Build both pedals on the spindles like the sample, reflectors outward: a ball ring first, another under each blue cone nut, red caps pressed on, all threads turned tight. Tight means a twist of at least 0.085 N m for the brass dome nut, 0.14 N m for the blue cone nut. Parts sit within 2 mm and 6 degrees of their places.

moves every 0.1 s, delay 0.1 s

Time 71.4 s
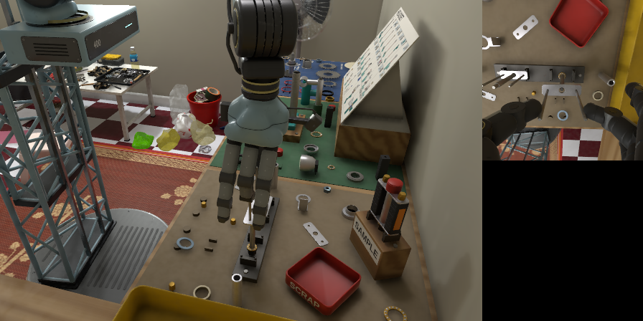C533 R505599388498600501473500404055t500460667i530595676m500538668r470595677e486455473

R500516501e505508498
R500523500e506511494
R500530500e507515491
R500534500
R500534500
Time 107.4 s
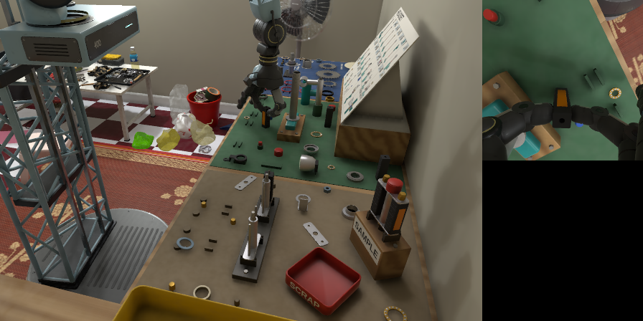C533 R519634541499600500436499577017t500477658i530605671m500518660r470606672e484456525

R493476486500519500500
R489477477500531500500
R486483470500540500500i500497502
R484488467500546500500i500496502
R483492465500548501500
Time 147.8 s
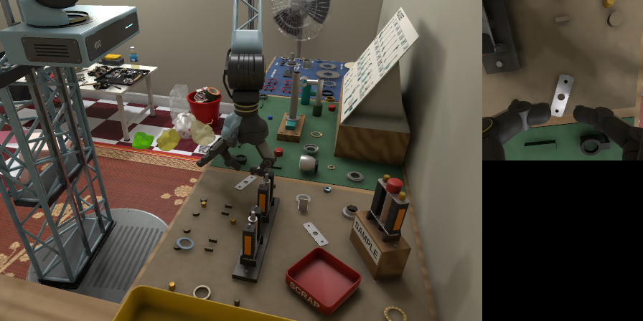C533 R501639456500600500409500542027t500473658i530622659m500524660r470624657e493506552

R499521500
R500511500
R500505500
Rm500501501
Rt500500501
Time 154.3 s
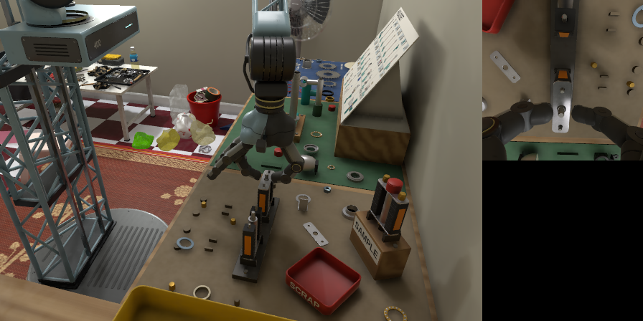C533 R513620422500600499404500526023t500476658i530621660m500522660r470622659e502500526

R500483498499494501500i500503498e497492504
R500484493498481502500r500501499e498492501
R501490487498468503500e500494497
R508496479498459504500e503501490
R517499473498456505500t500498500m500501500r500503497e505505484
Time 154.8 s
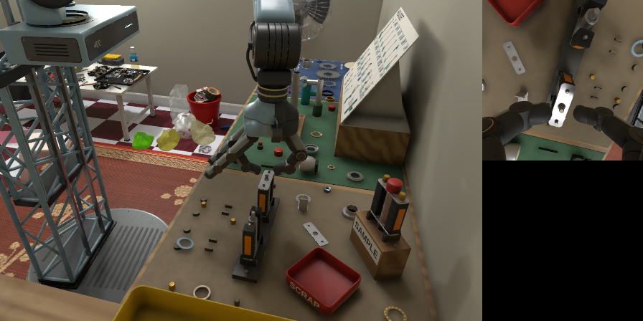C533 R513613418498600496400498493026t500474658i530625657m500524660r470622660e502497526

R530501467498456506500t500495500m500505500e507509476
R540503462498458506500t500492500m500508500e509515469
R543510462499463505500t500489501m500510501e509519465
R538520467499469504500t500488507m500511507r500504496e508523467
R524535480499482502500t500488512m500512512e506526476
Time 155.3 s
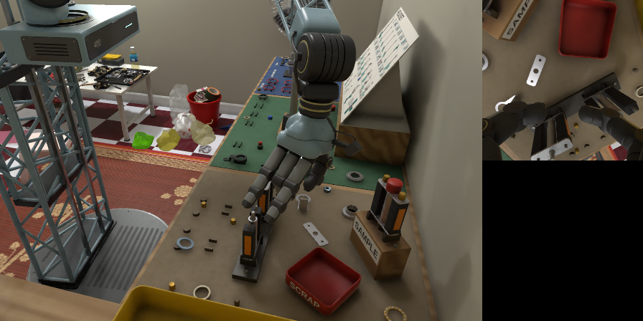C533 R531615400492599490433488427043t500466658i530625657m500532661r470622659e506504512

R509545493t500488515m500511514e504527488
R501541501r500503497e502521496
R500527501m500503505e501513498
R499513501500500499500t500498502r500503497e500505500
R499505500t500501500
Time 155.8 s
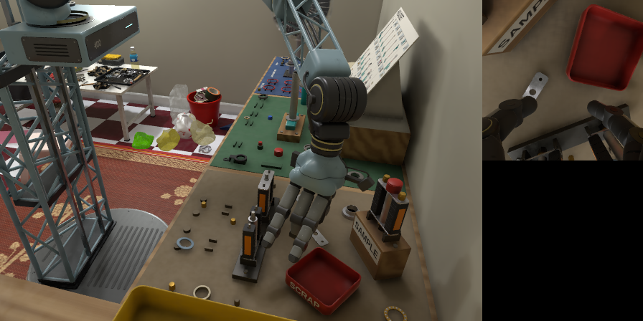C533 R535632396492599489441486420071t500452675i530625657m500546676r470621660e508517504

Rt500501499
Rr500503497
R500501500
hold
Rr500503497
hold
Rr500503497
Rr500503497
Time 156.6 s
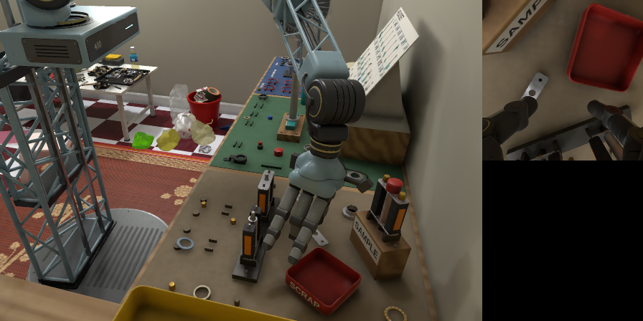C533 R535633396492599489441486420070t500452674i530625657m500546677r470618663e508517504

Rr500503497
Rr500503497
R500507500r500503497
R500515501r500504496
R499519501
R499518501r500506495
R500514500
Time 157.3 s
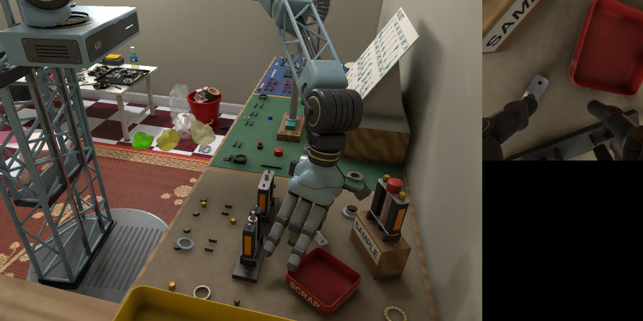C533 R535638397492599489441486420070t500452674i530625657m500546677r470615665e508519503

R501510500e500507501
R498508498r500505496
R495508496r500505496
R492507494r500505496
R491507493t500500501r500505496
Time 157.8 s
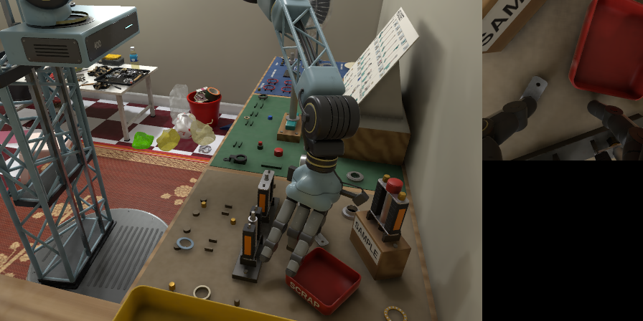C533 R534640396493599490441488420071t500451674i530625657m500546677r470621660e508521501

R492507493498499501500
R492507493498498501500
R492507493498497502500
R491507494t500502502r500502498
R491507494498498502500
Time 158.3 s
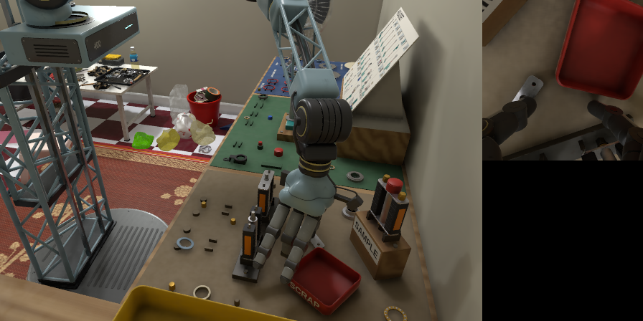C533 R530640392494599490444489418071t500451674i530625657m500546677r470623659e508520498

R491507494
R492507494e500508504
R492507494r500503497
R493505496
R496503498t500501500
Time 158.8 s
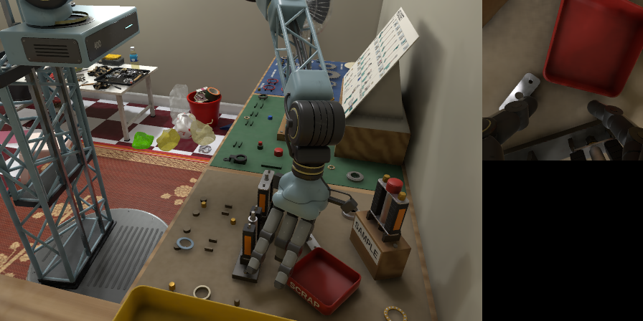C533 R527640390494599490445489417070t500452675i530625657m500546677r470623659e508519496

R498497499t500501500
R500487500t500500499
R500487500
hold
R500500500
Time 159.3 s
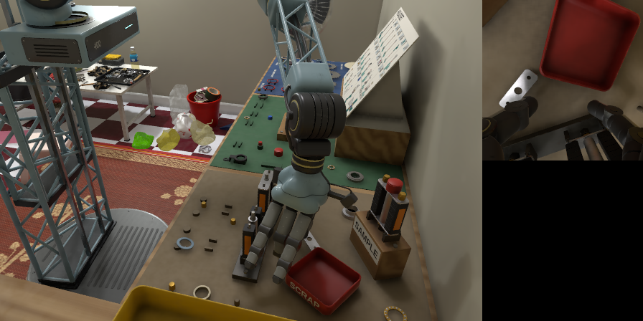C533 R526637389493599489445487418070t500453675i530625657m500546677r470622659e508517498

hold
hold
hold
R508504505
R514506508e500506507
R513510508e500509507
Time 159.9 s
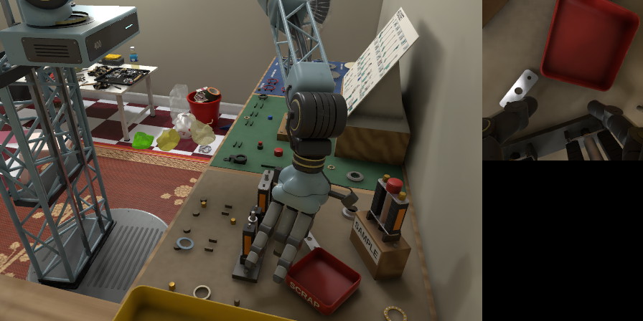C533 R527637390493599489445486418070t500453675i530625657m500546677r470622659e508518498

R507513504e500509503
R502513501
R500509500
R500509499t500499500
hold
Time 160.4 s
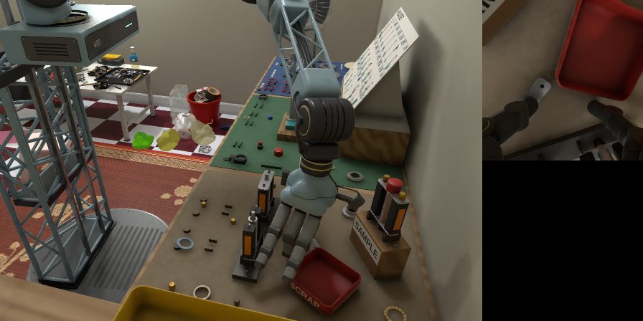C533 R531640392493599489445487418069t500453674i530625657m500546677r470622659e508521499

R497508499499499501500t500498501
R494507498499498503500
R491507498499497504500
R491507498500496504500t500498502
R491508498500496503500
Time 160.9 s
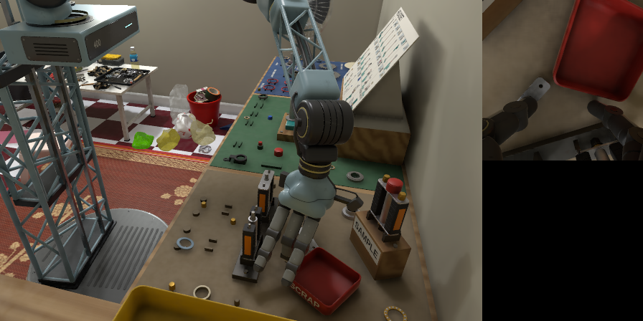C533 R530640392492599491447488416070t500452674i530625657m500546677r470622659e508520497

R492508498499497503500
R494508499
Rt500500501
R497505500498499502500
R498501500t500501501
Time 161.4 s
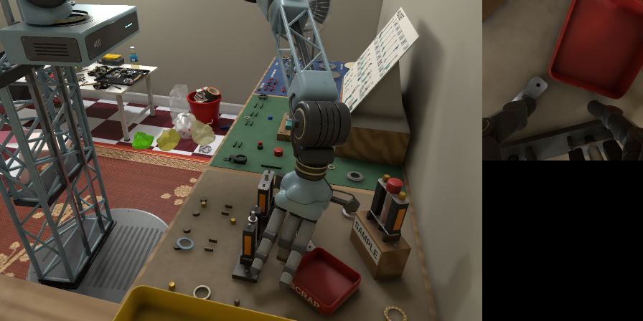C533 R527640391491599492451489414072t500451675i530625657m500546677r470622659e508520496

R498495500e500500508
R499489500e500497508
R499490500t500501500e500497506
R500496500t500501499e500498503
hold
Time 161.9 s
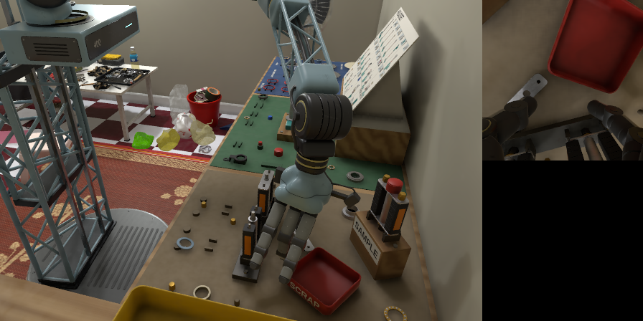C533 R527637391490599491452487413071t500452675i530625657m500546677r470622659e508519498

hold
hold
hold
R500491500t500503495m500496495r500502498
R500478500t500507490m500493490
R500462501500498500500t500509485m500491485e498474507
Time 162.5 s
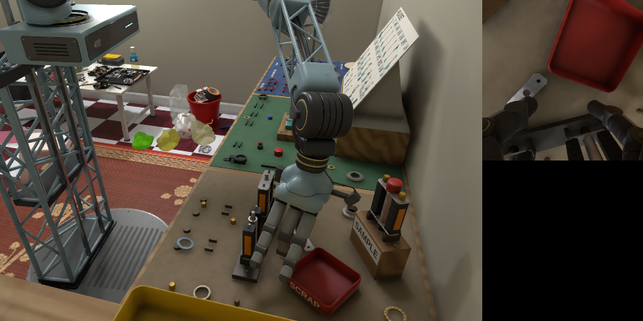C533 R527635391489599491452486413068t500453674i530625657m500545676r470622659e508518498

R499453502501493501500t500510487m500491488e497470508
R497455504503480502500t500508492m500490493e495464508
R495464506505468502500m500490497e494462504
R494479508506461502500t500503499m500494499e494467501
R495492508505460502500t500503500m500495500e495475499
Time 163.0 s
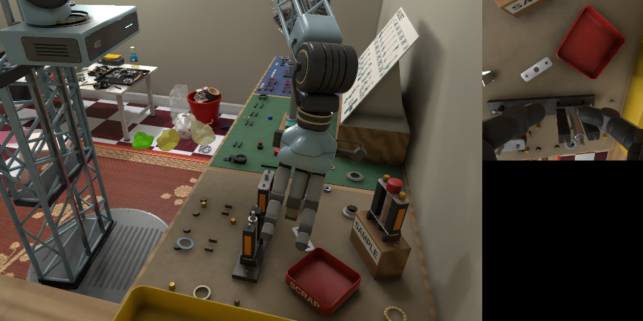C533 R526614393491599491477489403039t500467658i530625657m500529660r470621660e506501502

R496500508505460502500t500505501m500497500e496481497
R495500508505461502500t500499501m500496500e495480497
R495501509505461501500t500500501m500499500e495480495
R496501509504460501500t500503500e494478495
R496501508504460501500t500502500i500499500m500498499e494479494
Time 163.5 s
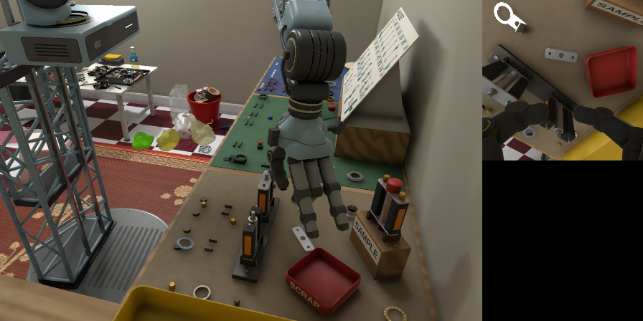C533 R523612397494600494548498412031t500469658i530625657m500523660r470621660e503490501

R497501507504459500500m500501500e494480493
R499500507504459500500m500499500e493479491
R502501507503458500500t500502500i500503497m500501500r500504496e493480490
R505501506503457500500i500503497e493481489
R511501504503456499500t500502500i500503497m500501500e494485486
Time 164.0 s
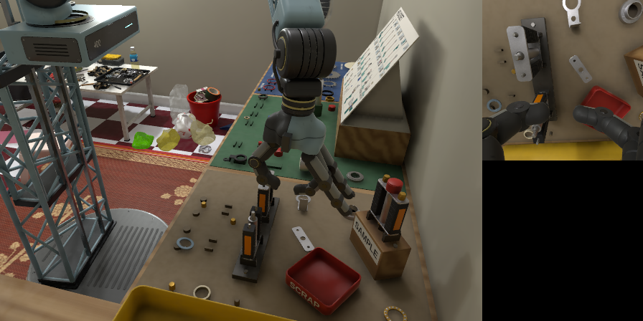C533 R522612401497600497595502470028t500472658i530619662m500523660r470621660e500479496

R518502502503455499500r500503497e495489484
R523516500502458499500i500506494e499500481
R524534499501464499500e505515478
R518549499501476499500r500503497e509527479
R509552499501489499500e509531483
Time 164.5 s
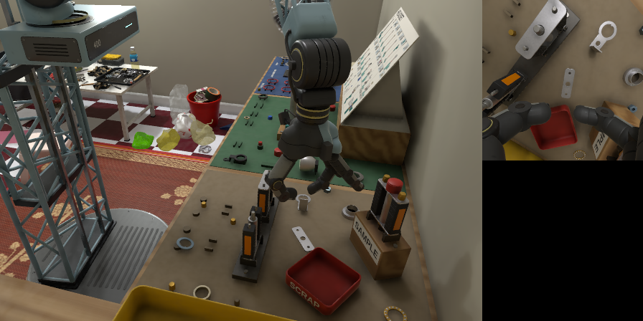C533 R532618402499600500589501545028t500473658i530618663m500524660r470621661e499478487

R501544500e507526489
R499532500r500503497e505519493
R499517500
R500507501r500503497
Rr500506495
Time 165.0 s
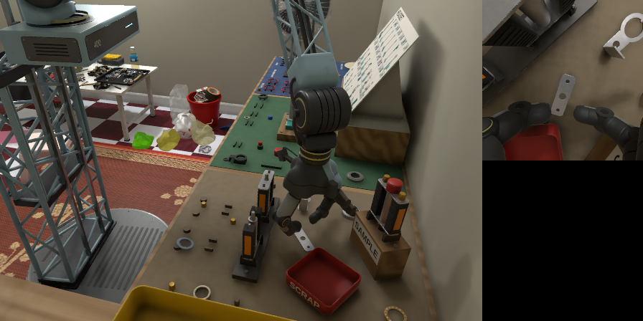C533 R534637402500600500584500554027t500473658i530619662m500524660r470619662e503491481

hold
Rr500507493
Rr500503497
R500503500r500502498
R500509500r500504496
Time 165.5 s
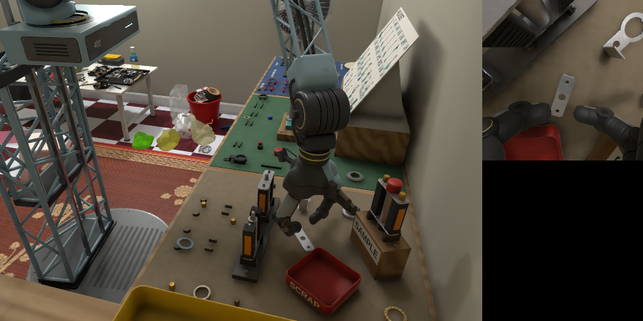C533 R534638402500600500585500553027t500473658i530619662m500524660r470622659e503491481

R500516499
R500521499r500504496
R500522500500501500500r500503497
R500518500
R500511500
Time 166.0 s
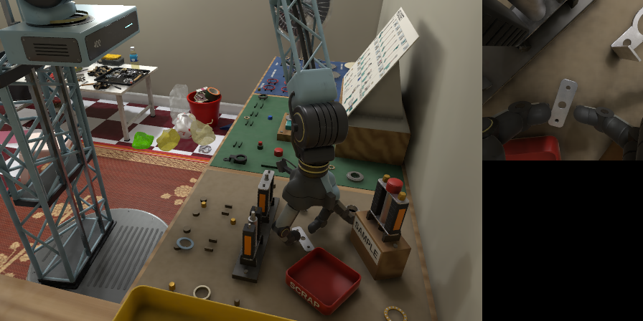C533 R534645402500600500585500553027t500473658i530619662m500524660r470622660e504496479

R500505500i500506495r500503497
Ri500506495e501503503
Ri500506494m500500501
Ri500503497r500499500
Rt500502501i500501499m500499501r500504496
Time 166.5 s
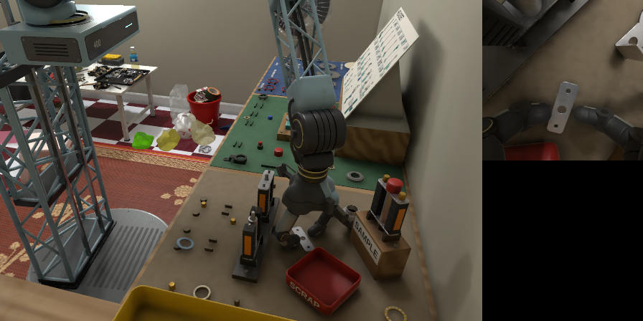C533 R534647402500600500585500553027t500474657i530624658m500524659r470621660e504498479

Rt500504501m500496501r500504496
R499504500m500496501
Rt500504500m500496500
Rt500503500m500495500
Rt500499500m500499500
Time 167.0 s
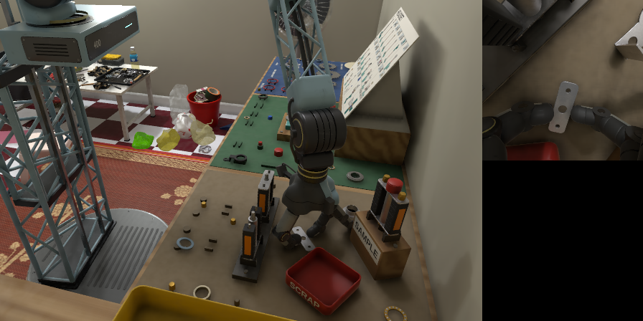C533 R534647402500600500585500553020t500477657i530623659m500520660r470620661e504498479

Rt500500499i500499500m500497499r500502498
Ri500495504r500497502
R499503500t500502500i500493506m500496499r500495504
R499502500i500493505r500494505
Rt500503500i500494505r500494505
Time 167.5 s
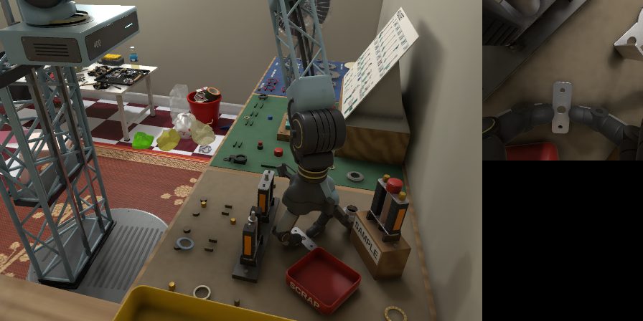C533 R535647402501600501585499553017t500477657i530619662m500517659r470618663e504497478

Ri500494504m500496498
Rt500503499i500492505r500495504
Ri500493505m500495498
Ri500492505
Rr500495504
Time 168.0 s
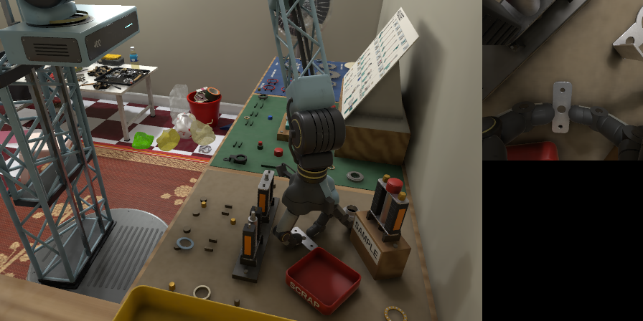C533 R535647402502600501585498553016t500478658i530615665m500517660r470616664e504497477

R498500500
R498492500i500492505
R498479500i500492505r500496503
R500462500t500504498i500492505e496476516
R499449499i500492504e493467518
R497441498500501501500e489460516
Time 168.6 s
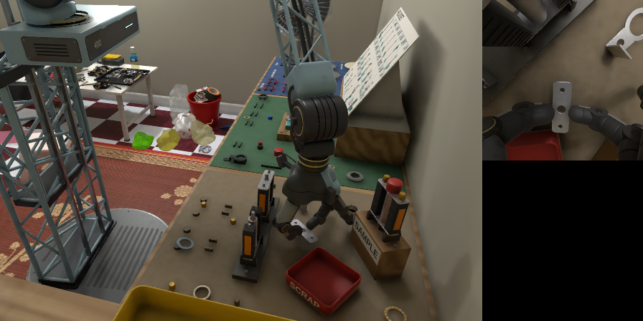C533 R534638402501600501585499553016t500478658i530606670m500517660r470611668e503491480

R491443493500504500500e488462510
R477456480500511500500
R465473470500520500500
R458489463501532500500
R459498465501538500500e499504481
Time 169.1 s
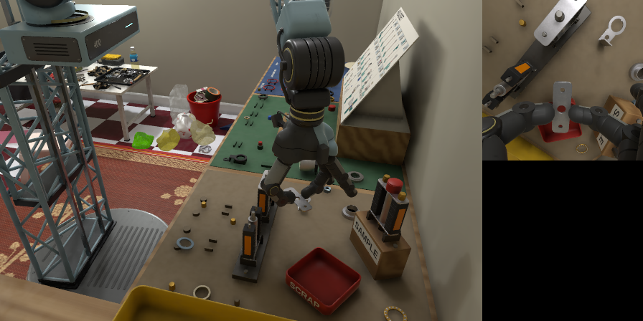C533 R526613395501600500592499539016t500478658i530600673m500517660r470611668e497474482

R465501471500537500500e501508486
R474501478500531500500e501506490
R482501485500522500500e500504492
R489501491500513500500e500502495
R495501496500506500500e500501499
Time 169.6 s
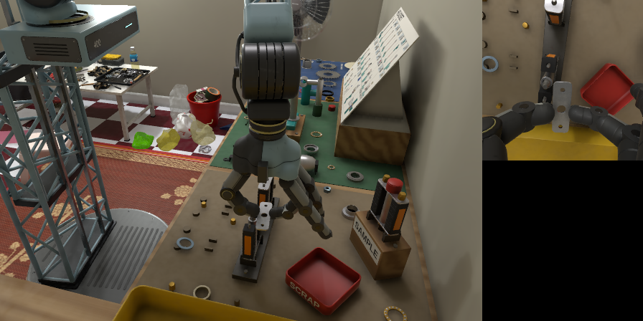C533 R509612381502600500598498481016t500478658i530600673m500517660r470611668e497476474

hold
hold
hold
R497502509500500500500
R494503517500501501500
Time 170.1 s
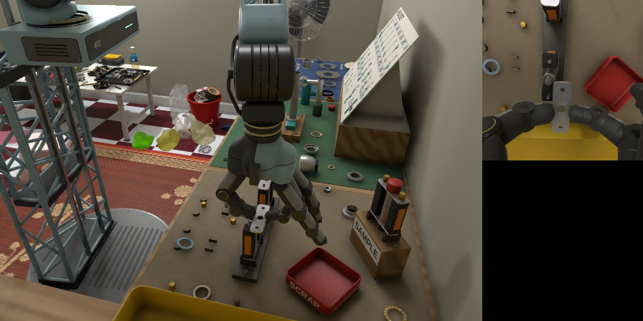C533 R508612380502600500597498475016t500478658i530600673m500517660r470611668e497477474

R493504521
R494506519500501501500
R496508512501501501500e502502508
R499509504
R500509500
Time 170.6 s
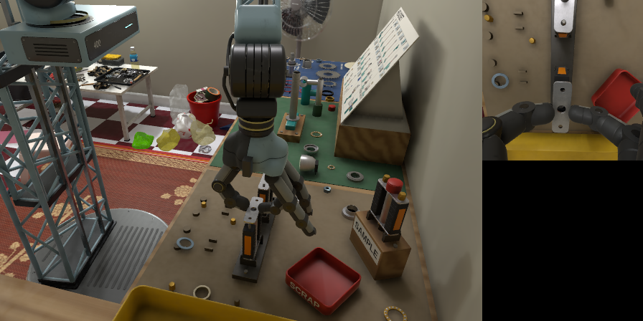C533 R505615389501600500596500474016t500478658i530600673m500517660r470611668e497475479

R499508500
R499508500
R500508500
R500508500
R500507500
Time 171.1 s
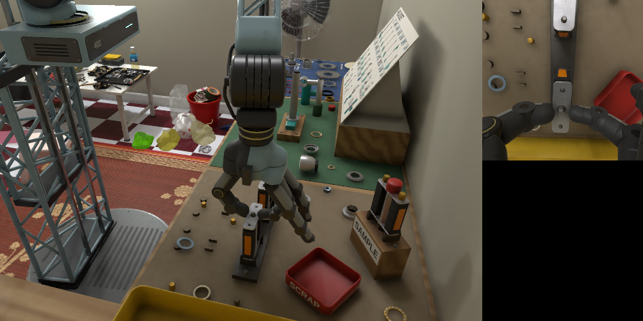C533 R505619389500600501596500473016t500478658i530600673m500517660r470611668e498478478

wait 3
Rt500503499m500497499
Rt500501500m500499500
Rt500499500m500501500
hold
Rt500498500m500502500
Rt500498500i500510495m500503500r500506496
Rt500499500i500517490m500503500r500507495
Ri500518488
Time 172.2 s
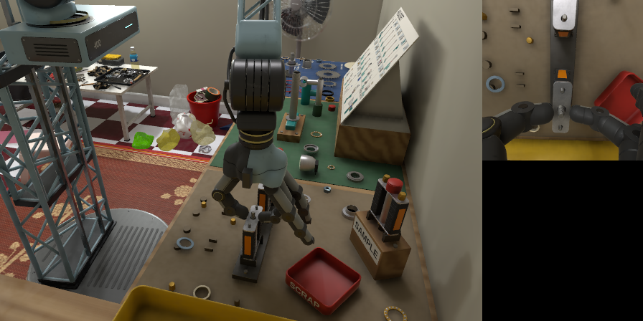C533 R505620389500600501596500474020t500476658i530602672m500519660r470611668e498478477

Ri500514490r500505496
Rt500498500i500509493m500503500r500507494
R500498500i500506495r500507494
R499489501500501500500t500498500r500506495
R498479503500503500500t500503500i500502498m500498500e496486511
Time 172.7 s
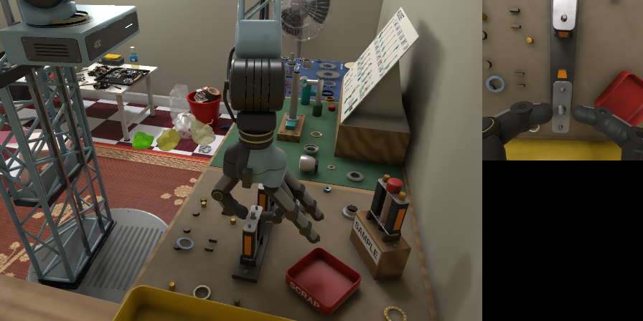C533 R505620389500600501596500474024t500475658i530623659m500523660r470621660e498478477

R491471510500513500500t500502500i500501500m500498499e495481520
R483471519500525500500t500503499i500495504m500496498r500497502e493477528
R475485528500537500500t500502500i500501500m500498500r500501499e496485531
R469502534501545501500t500501500i500500501m500498500r500501499e500496531
R468513536501548501500t500501500i500496504m500498500r500500499e502502529
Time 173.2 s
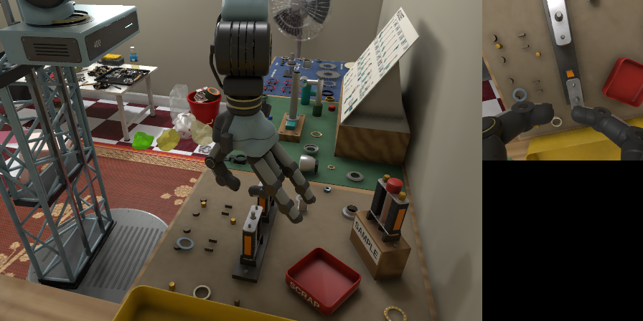C533 R500607394501600500586499450021t500477657i530622659m500521659r470621660e496469488

R469515535500548501500t500499500i500501499m500500501r500504497e502504527
R472514533500549501500t500501499i500500499m500498499r500503498e502505525
R475515531501549500500t500501501i500504497m500500501r500506495e502506522
R480515527501548500500i500505496e502507519
R483514525501548501500t500500501i500505496e501506517
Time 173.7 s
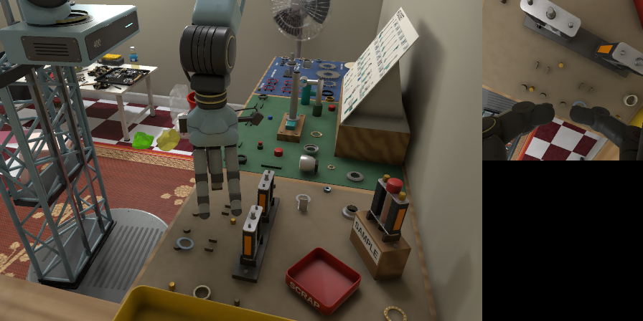C533 R484613412501600500515500401018t500478657i530621661m500519659r470622660e497472502

R487514522500547501500i500501499e501505514
R489514520500546500500e501505512
R491515518500546500500e501506508
R493518517500546500500e502507507
R495526515500541500500e505514503
